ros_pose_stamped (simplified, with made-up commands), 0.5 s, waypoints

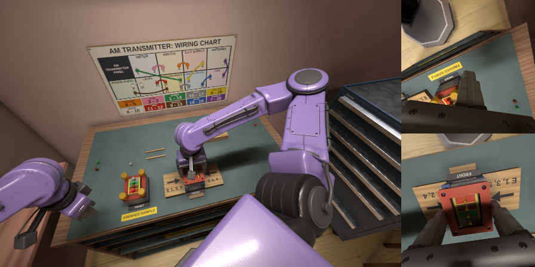R 355 -242 101, 0 0 -100, 49 87 0, 79. L 430 88 162, 0 0 -100, 91 41 0, 0. Base. Head -43 48. Camera 108 -54 663, 49 -46 -74, -68 -73 0
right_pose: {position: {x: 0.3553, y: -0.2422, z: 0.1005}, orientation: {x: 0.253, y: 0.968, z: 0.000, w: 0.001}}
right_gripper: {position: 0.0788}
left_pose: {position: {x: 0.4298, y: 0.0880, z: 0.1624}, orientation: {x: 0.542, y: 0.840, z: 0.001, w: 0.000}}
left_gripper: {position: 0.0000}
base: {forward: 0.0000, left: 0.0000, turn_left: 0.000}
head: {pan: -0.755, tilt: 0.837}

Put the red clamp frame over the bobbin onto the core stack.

right_pose: {position: {x: 0.3548, y: -0.2415, z: 0.0817}, orientation: {x: 0.252, y: 0.968, z: 0.000, w: 0.001}}
right_gripper: {position: 0.0689}
left_pose: {position: {x: 0.4297, y: 0.0879, z: 0.1624}, orientation: {x: 0.543, y: 0.840, z: 0.001, w: 0.000}}
